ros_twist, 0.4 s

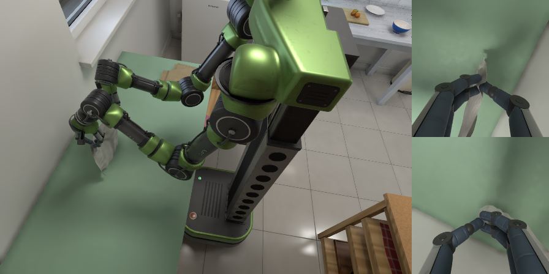R 579 -63 368, 1 0 -100, -62 79 -1, 0, tips 0 -3 141, 12 7 145, -12 6 144. L 577 157 372, 0 0 -100, 98 18 0, 0, tips 0 6 142, 12 -6 145, -12 -6 145. Base. Camera 147 617 1190, 1 -58 -82, -98 -15 9

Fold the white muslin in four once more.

right_twist: {linear: {x: -0.005, y: 0.011, z: -0.002}, angular: {x: 0.00, y: 0.00, z: 0.00}}
right_gripper: {position: 0.000}
right_thumb: {thumb_x: 0.000, thumb_y: 0.000, thumb_z: 0.000}
right_index: {index_x: 0.000, index_y: 0.000, index_z: 0.000}
right_middle: {middle_x: 0.000, middle_y: 0.000, middle_z: 0.000}
left_twist: {linear: {x: -0.006, y: 0.013, z: -0.001}, angular: {x: 0.00, y: 0.00, z: 0.01}}
left_gripper: {position: 0.000}
left_thumb: {thumb_x: 0.000, thumb_y: 0.000, thumb_z: 0.000}
left_index: {index_x: 0.000, index_y: 0.000, index_z: 0.000}
left_middle: {middle_x: 0.000, middle_y: 0.000, middle_z: 0.000}
cmd_vel: {linear: {x: 0.000, y: 0.000}, angular: {z: 0.000}}
